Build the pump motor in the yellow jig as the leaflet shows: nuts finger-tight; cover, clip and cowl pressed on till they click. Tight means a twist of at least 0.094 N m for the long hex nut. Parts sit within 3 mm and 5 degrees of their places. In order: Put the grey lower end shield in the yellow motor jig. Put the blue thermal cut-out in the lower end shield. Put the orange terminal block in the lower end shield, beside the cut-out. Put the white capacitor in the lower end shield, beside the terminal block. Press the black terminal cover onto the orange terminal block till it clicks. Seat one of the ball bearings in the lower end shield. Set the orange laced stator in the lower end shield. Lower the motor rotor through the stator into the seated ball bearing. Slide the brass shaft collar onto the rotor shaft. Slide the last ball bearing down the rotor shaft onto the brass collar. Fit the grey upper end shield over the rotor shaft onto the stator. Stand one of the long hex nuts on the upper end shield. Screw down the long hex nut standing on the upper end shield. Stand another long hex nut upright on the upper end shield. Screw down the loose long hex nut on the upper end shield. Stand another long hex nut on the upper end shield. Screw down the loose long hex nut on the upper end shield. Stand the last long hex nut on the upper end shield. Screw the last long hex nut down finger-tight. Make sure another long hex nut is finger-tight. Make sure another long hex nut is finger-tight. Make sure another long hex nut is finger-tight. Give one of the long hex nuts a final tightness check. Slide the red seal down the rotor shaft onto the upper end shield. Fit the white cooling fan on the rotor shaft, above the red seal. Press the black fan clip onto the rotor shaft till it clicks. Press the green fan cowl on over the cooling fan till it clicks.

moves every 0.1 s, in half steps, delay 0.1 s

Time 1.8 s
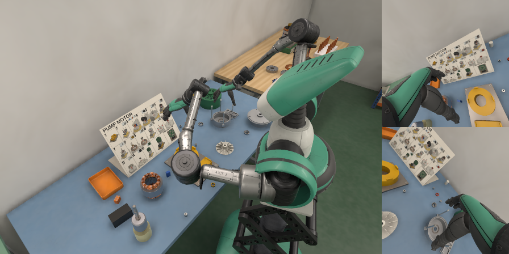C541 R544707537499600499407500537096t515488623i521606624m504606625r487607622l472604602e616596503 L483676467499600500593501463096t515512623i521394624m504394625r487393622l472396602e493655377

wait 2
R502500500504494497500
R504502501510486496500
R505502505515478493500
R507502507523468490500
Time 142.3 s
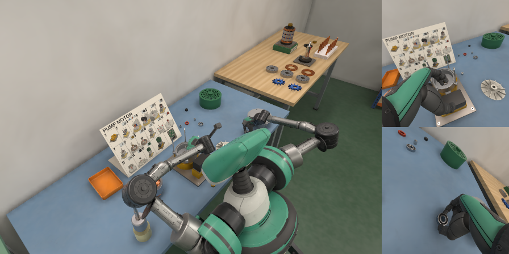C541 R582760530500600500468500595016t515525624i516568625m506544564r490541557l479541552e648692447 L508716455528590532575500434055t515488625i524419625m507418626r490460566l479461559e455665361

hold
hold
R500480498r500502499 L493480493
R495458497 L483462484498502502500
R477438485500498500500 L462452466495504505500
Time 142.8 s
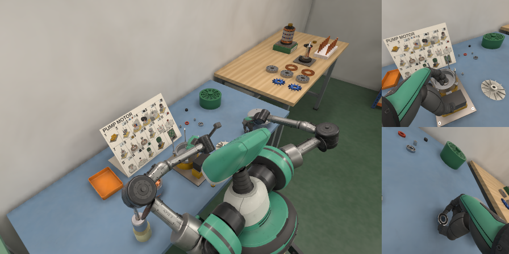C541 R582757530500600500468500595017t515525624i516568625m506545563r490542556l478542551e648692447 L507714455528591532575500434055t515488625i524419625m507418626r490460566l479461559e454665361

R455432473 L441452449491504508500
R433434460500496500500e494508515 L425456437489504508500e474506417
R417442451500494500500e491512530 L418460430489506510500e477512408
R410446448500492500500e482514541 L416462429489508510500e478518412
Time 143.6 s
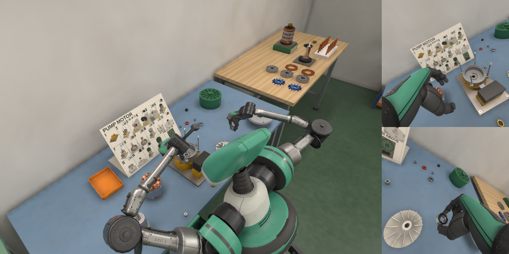C541 R553733513500600501462499592017t516525624i516568625m506545563r490543556l478542551e644694457 L477697429518597518570500429055t515488625i524419625m507418626r490460566l479461559e446670331

R410448448500492500500 L416462431488506512500e500524437
R410448448500494498500 L416462429488506512500e501526445
R409444448500494500500 L417460428490506512500e504522449
R409446448500494500500 L417464428489506510500e505522455
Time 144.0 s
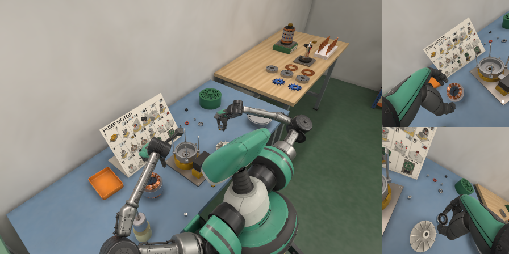C541 R535723502500600500457500590017t516524624i516568625m506545563r490543556l478542551e630702475 L460689414511599510567501426055t515488625i524419625m507418626r490460566l479461559e446675317

R410446448500494500500 L418462430490506512500e507518458
R410448448498494500500t500518495e364500550 L422466434490506512500
R410448448500494500500e381466531 L429470439491506509500
R410446446500492500500e395442517 L446480452493504507500
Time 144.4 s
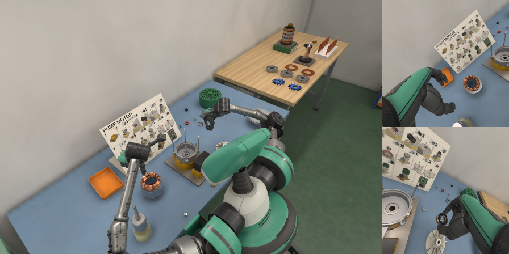C541 R516712491500600499454500589017t516525624i516568625m506545563r490543556l478542551e602708490 L443682400504600503563500423055t515488625i524419625m507418626r490460566l479461559e447679308

R410448446500492500500e404434505 L464490467495502507500
R410448448500494500500e414422494 L481496485
R413456449500494500500e424418484 L493498495
R426498453500494502500e451438484
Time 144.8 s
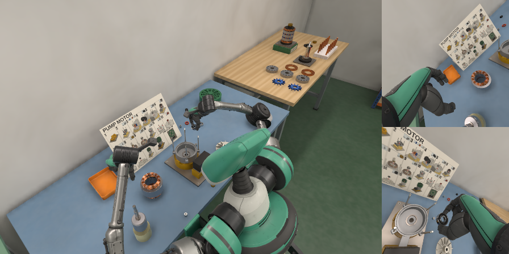C541 R498701480501600500450500586017t515525624i516568625m506545563r490543556l478542551e581694491 L436680394500600500562500422055t515488625i524419625m507418626r490460566l479461559e448681305

R441546463e478466489 Le502496500
R469590481e498502502
R489610496e512534510
R500610502e520542513
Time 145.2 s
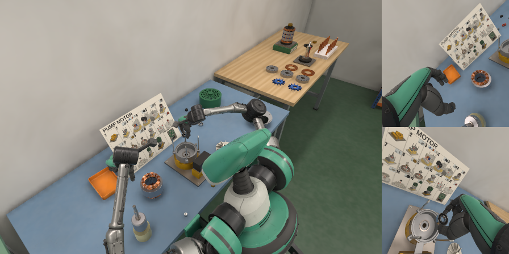C541 R487712474501600501448500585017t515525624i516568625m506545563r490543556l478542551e574686489 L436681393500600500562500422055t515488625i524419625m507418626r490460566l479461559e448681305

R502600500498498500500
R502574498
R502552498
R502526500
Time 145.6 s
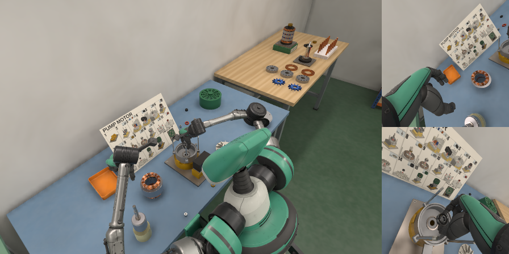C541 R487730474500600500447500585017t515525624i516568625m506545563r490543556l478542551e577694491 L436680394500600500562500422055t515488625i524419625m507418626r490460566l479461559e448681305

hold
Rt503517496
hold
hold
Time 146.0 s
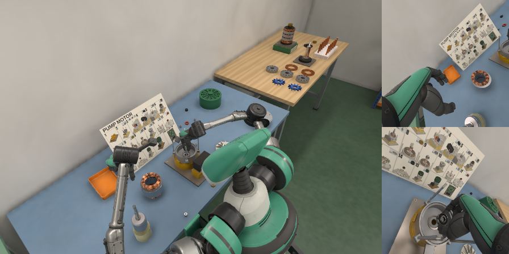C541 R488732474500600500447500585017t515525624i516568625m506545563r490543556l478542551e577695491 L436680394500600500562500422055t515488625i524419625m507418626r490460566l479461559e448681305

R500500500
hold
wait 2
R500502500
R498508502
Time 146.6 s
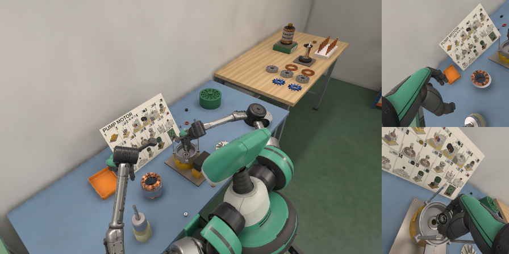C541 R487732474500600500447500585017t516524624i516568625m506545563r490543556l478542551e577695491 L436680394500600500562500422055t515488625i524419625m507418626r490460566l479461559e448681305

R498510502t500518495
R500510502
R502510500
R502512500
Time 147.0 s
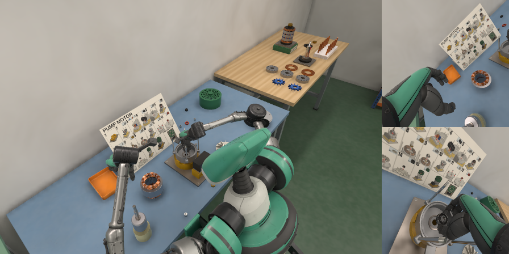C541 R487735474500600500447501585017t515525624i516568625m506545563r490543556l478542551e577696491 L436680394500600500562500422055t515488625i524419625m507418626r490460566l479461559e448681305

R500512500
R500512500
R500512500
R502510500500500502500
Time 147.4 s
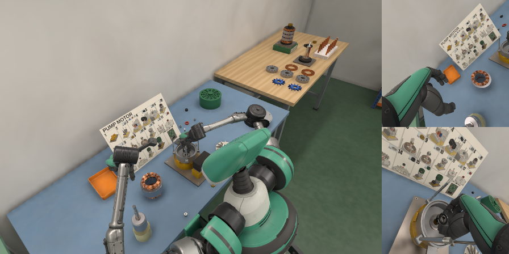C541 R487737475500600500447501585017t515525624i516568625m506545563r490543556l478542551e578697492 L436680394500600500562500422055t515488625i524419625m507418626r490460566l479461559e448681305

R502510500
R500510500
R500512500
R500512498
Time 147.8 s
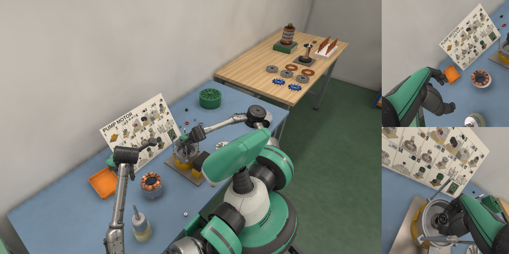C541 R487740475499600500447500585017t515525624i516568625m506545563r490543556l478542551e578698492 L436680394500600500562500422055t515488625i524419625m507418626r490460566l479461559e448681305

R500512500
R500510500
R502510500
R502510500
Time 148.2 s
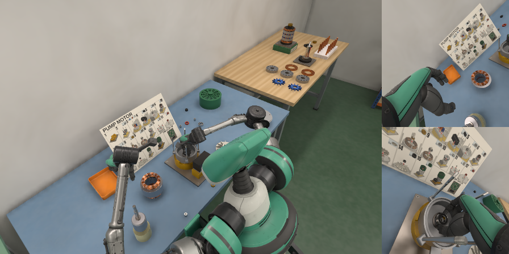C541 R487742475500600500447500585017t515525624i516568625m506545563r490543556l478542551e578699492 L436680394500600500562500422055t515488625i524419625m507418626r490460566l479461559e448681305

R500512500
R500512500
R500498500t502517496
hold
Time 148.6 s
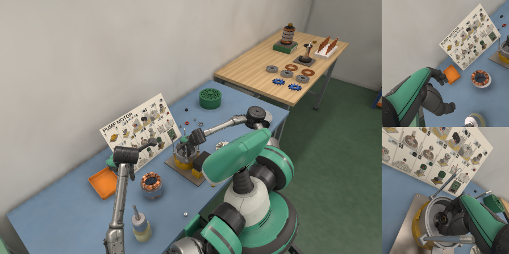C541 R487744474499600500447499585017t515524624i516568625m506545563r490543556l478542551e578700492 L436680394500600500562500422055t515488625i524419625m507418626r490460566l479461559e448681305

hold
hold
hold
hold
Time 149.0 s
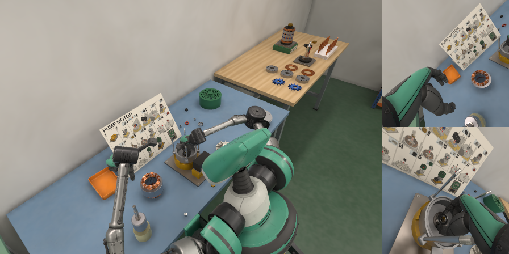C541 R487743475500600500447500585017t515524624i516568625m506545563r490543556l478542551e578700492 L436680394500600500562500422055t515488625i524419625m507418626r490460566l479461559e448681305

Ri501485496
Rt501508498i501493498
Rt500499500i501500500
R500498500i501501500
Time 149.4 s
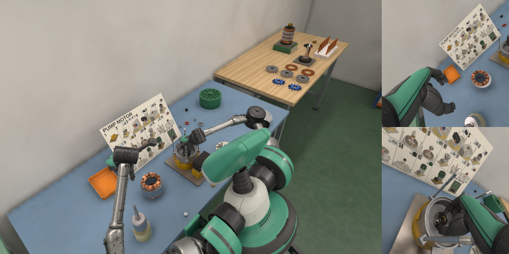C541 R487743475500600500447500585018t516524624i515568625m506545563r490543556l478542551e578700492 L436680394500600500562500422055t515488625i524419625m507418626r490460566l479461559e448681305

R500496500t500498500i500501500
R500494500t500498500i500502500
R502494498t500497500i500503500
R502492498t500496500i500504500m500499505r500499502l501498502
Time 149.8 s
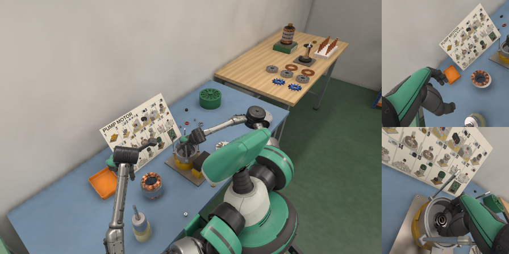C541 R487743475499600500447500585022t515521624i516571625m506545563r490543556l478542551e578700492 L436680394500600500562500422055t515488625i524419625m507418626r490460566l479461559e448681305

R500488500t500497500i499504500m500499506r500498506l500498505
R500482500t500499500m500500507r500499504l500499504
R500480500m500500506r500499503l500499503
R500486500m500500505r500498504l500500502
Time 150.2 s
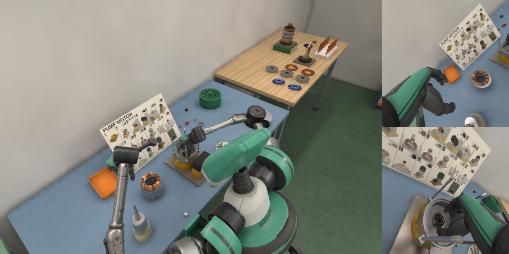C541 R487740474499600500447500585026t515518624i515575625m506544569r490541561l478540555e578699492 L436680394500600500562500422055t515488625i524419625m507418626r490460566l479461559e448681305

R500494500
Rm500500502l501500502
Rr500500502l501500502
R502496500
R502482500r500501501l500500502
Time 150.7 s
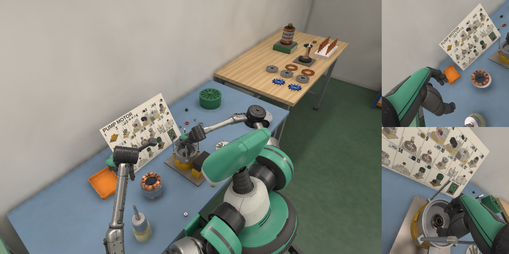C541 R487739475500600500447500585026t515518624i515575625m506544574r490539565l479539558e578698492 L436680394500600500562500422055t515488625i524419625m507418626r490460566l479461559e448681305

R500464500r500501501
R500446500
R500436500
R500432500
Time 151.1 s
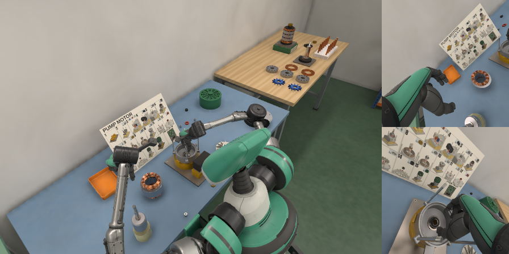C541 R487731475499600500447500585026t515518624i515575625m506544574r490540566l479539560e578696491 L436680394500600500562500422055t515488625i524419625m507418626r490460566l479461559e448681305

R500430500
R500432500
R500434500
R500446498
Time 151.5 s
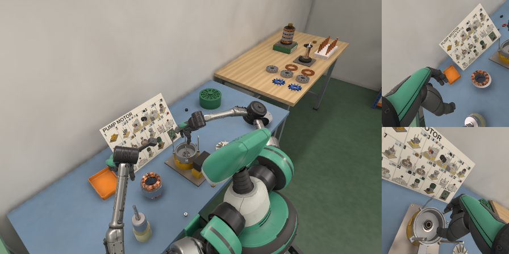C541 R487717475499600500447500585026t515518624i515575625m506544574r490540566l479539560e576691490 L436680394500600500562500422055t515488625i524419625m507418626r490460566l479461559e448681305

R500458500
R500478500
hold
hold
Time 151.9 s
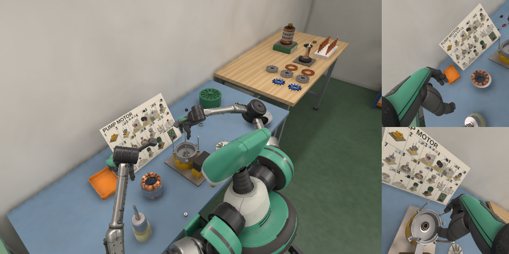C541 R487710474500600500447500585026t515518624i515575625m506544574r490540566l479539560e575688489 L436680394500600500562500422055t515488625i524419625m507418626r490460566l479461559e448681305

hold
Rt500499500i500502501m500500501
Rt500493501i501509502m499501512
Rt500482501i503516501m498513534
Rt500474499i505521499m498544547
Rt500477497i506518498m499558537
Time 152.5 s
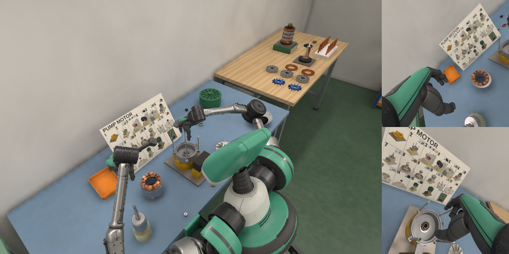C541 R487710474500600500447500585046t515507626i517588627m505548598r490540566l479539560e575688489 L436680394500600500562500422055t515488625i524419625m507418626r490460566l479461559e448681305

Ri506515498m502544517
Rm502525502
Rm502510500
hold
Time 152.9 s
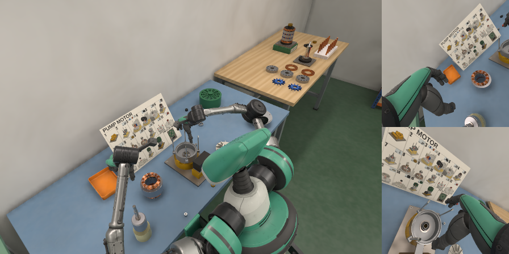C541 R487710474500600500447500585096t515489623i524606624m506602626r490540566l479539560e575688489 L436680394500600500562500422055t515488625i524419625m507418626r490460566l479461559e448681305

hold
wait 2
R500478498t500508502i500494501m500498499 L501506504502506502500t500498500i500502500m500503500
R499460496500498500500t500515502i500489501m500492499 L501514508505514503500t500495500i500505500m500505500
R491448483504488501500t500518502i500485501m500489500 L502526512507524505500i500505500m500505500e492532491
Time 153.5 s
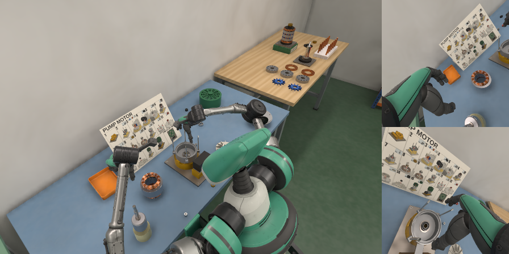C541 R487709475500600500447500585096t515490623i524604625m506606626r490540566l479539560e574687489 L436681394500600501561501421054t515488625i524419625m507419626r490460566l479461559e448681305

R481452469507478505500t500514500i500487500m500487500e488474490 L503534516509530505500t499495500i500505500m500504500e494536487
R473474456509470509500t500511500i500488500m500487500 L503540518511534504500t500499500i500501500m500501500
R470500452509468509500t500510500i500488500m500488500 L503540520511538504500t500492499i499504500m500505499r500499499l500500499
R470518450510466511500t500510500i500488500m500488500 L504540522513538504500t500499500i500501500m500501500r500499500l500500501
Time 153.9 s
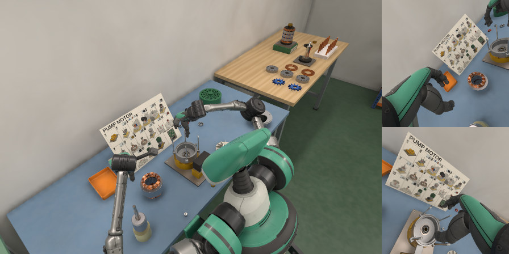C541 R484700469496600504436495577065t515509624i524587625m506591625r490540566l479539560e572683488 L436687398497600507544507411043t515483625i524425625m507424626r490460566l479461559e447687302

R470520450510464511500t500503500i500495500m500488500 L502540522513538504500t500494499i500504499m500504499l501500500
R470520450510464511500t500502500i500495500m500495500 L501542520515538504500t500502500i500499500m500499500r500500501
R469518448508464513500t500502500m500495500 L501542520514538502500
R469520448506464513500i500498500m500499500 L501542520514538500500
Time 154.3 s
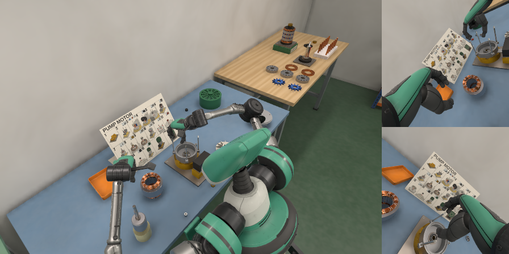C541 R477704459488599509420485558046t515516625i524577625m506577625r490540566l479539560e570685488 L437696402497599516518516403036t515478624i524428625m507427625r490459566l479461559e448694298

R470520450506464513500t500508499i500496499m500496499r500500498l500500498 L499540520514536500500
R470522452504464514500t500501500i500499500m500499500r499500500l501500500 L499542520514536500500
R470522452504464514500i500501500 L499542520514538498500
R472520452505464515500r500500501l500500501 L502542522512538498500
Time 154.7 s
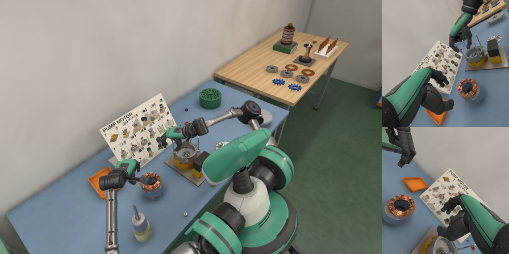C541 R470708449477597509410475535037t515521624i524573625m506574625r490540565l479539559e568689489 L437704407502597526492526404040t515481624i523426625m507426625r490460566l479461559e448698297

R470520452503464516500t500499500i500501500 L502542522512538498500
R470520452501464516500 L500542522514538496500
R470522452500464514500 L498542523513538494500e484506527
R470530452500464514500 L500542522511538494500
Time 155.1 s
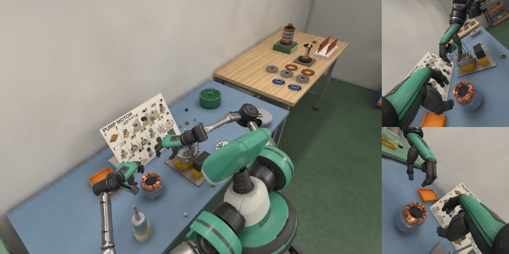C541 R463712439465594504407465511041t515519624i524575625m506575625r490540566l478539560e566695490 L437713412512594532467534412040t515481624i523426625m507426625r490460566l479461559e445701301

R473540456498466514500 L500542522511536494500
R482560466498474512500 L499552518511534494500
R493574479497482509500 L496558515509530494500
R501568492e511534504 L495554507506520497500
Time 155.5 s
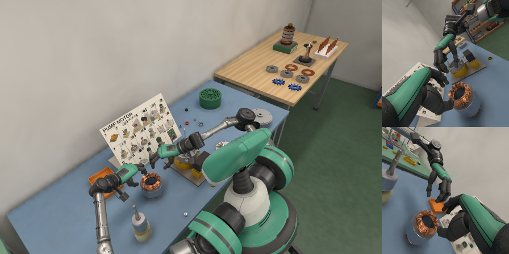C541 R458720429457590496411456490041t515519624i524575625m506575625r490540566l478539560e564702490 L438722417525590535448543426040t515481624i523426625m507426625r490460566l479461559e441703308

R504548497 L496542501502510498500
R504522499 L497522496500504500500
L500506498
R500500500
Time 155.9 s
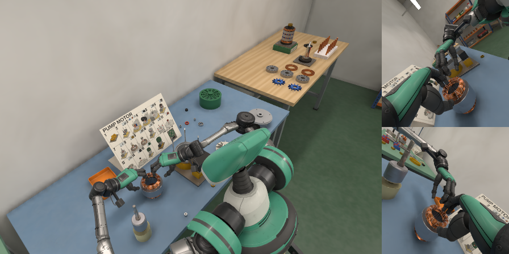C541 R458731428455589493412455487041t515519624i524575625m506575625r490540566l478539560e566708491 L437731417530589534441545433040t515481624i523426625m507426625r490460566l479461559e440706312

hold
hold
hold
R498512500 L505510503
R494526499 L507524507
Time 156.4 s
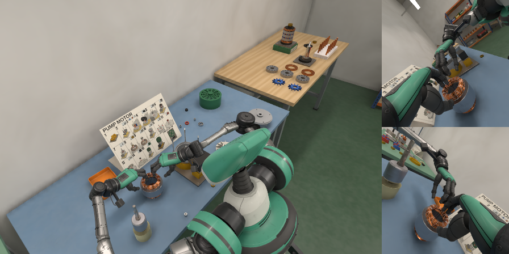C541 R458731428455589493412455487041t515519624i524575625m506575625r490540566l478539560e566708491 L437731417530589534441545433040t515481624i523426625m507426625r490460566l479461559e440706312

R494534499 L508532509
R496534501 L503532506
R498532500 L502532502e500502500
R500532500 L500532500
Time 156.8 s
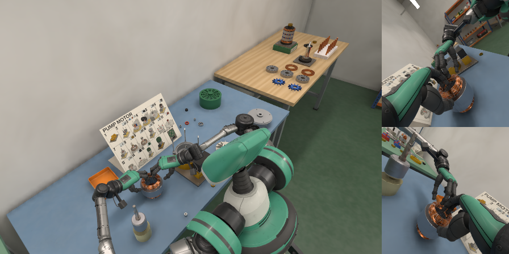C541 R456737428455589493412455487041t515519624i524575625m506575625r490540566l478539560e565711490 L438737419530589534441545433040t515481624i523426625m507426625r490460566l479461559e440708313

R502530498 L500528500
R502526500 L500526498
R500514500 L500514500
R500504500
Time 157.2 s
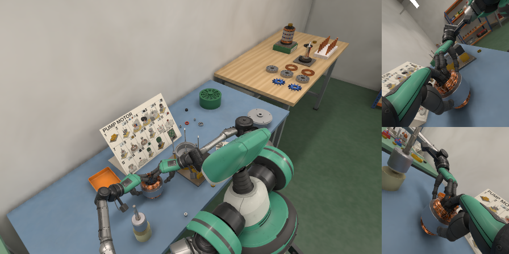C541 R456743428455589493412455487041t515519624i524575625m506575625r490540566l478539560e566715490 L438743419530589534441545433040t515481624i523426625m507426625r490460566l479461559e440709313

L502500500
hold
Rt500503500i500498500m500497500 Lt500497500i500503500m500502500
Rt500505500i500495500m500495500 Lt500495500i500505500m500505500
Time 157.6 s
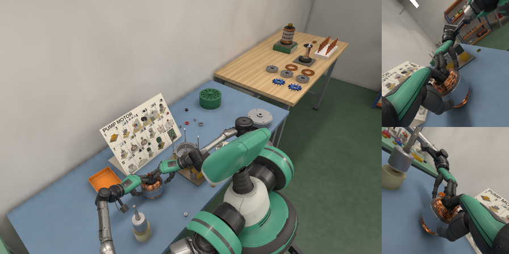C541 R456744428455589493412455487041t515519624i524575625m506575625r490540566l478539560e566715490 L438744419530589534441545433040t515481624i523426625m507426625r490460566l479461559e440709312

Rt500505500m500495500 Li500505500
Rt500505500i500495500m500495500 Lt500496500i500505500m500505500
Rt500504500i500495500m500495500 Lt500497500i500505500m500505500
Rt500504500i500495500m500495500 Lt500497500i500505500
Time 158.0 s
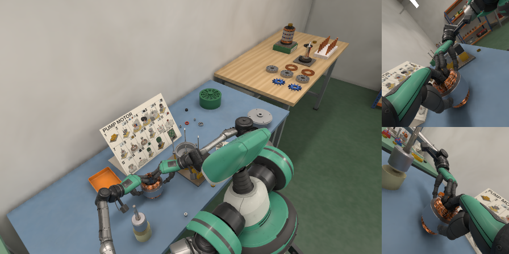C541 R456744428455589493412455487030t515524624i524570625m506569625r490540566l478539560e566715490 L438744419530589534441545433030t515476624i523431625m507431625r490460566l479461559e440709312

Rt500504500i500501500m500499500 Lt500497500i500503500m500499500
Rt500507498i499496499m500496498 Lt500499500i500500499m500499500
Rt502524492i498488496m499488495r500500497l500500498 Lt501485496i499509497m499508497r500500498l500500499
Rt504537483i497479493m499481491l501500497 Lt503471490i498517495m499516494r500500497l500500498
Rt505540480i498478492m499479490r500500497 Lt503471489i498517495m499516494l500500497
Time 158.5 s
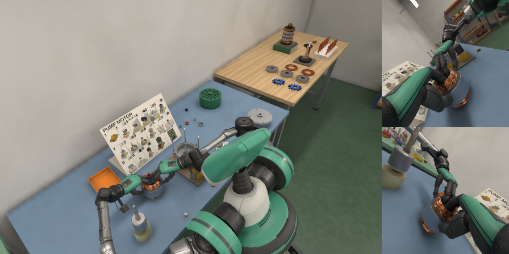C541 R456744428455589493412455487023t515529624i523567625m506566625r490540565l478539559e566715490 L438744419530589534441545433024t516472624i523434625m506433625r490460565l479461559e440709313

Rt505540480i498478492m499479490r500500497l501501497 Lt503471489i498517495m499516494r500500497
Rt505539481r500500497 Lt503470488i498517494r500500497l501500497
R500498500500498502500r500500497l500500498 Lt503469488i498518494m499516493
Rr500500497l500500498 Lt503469487r499500497l500499498
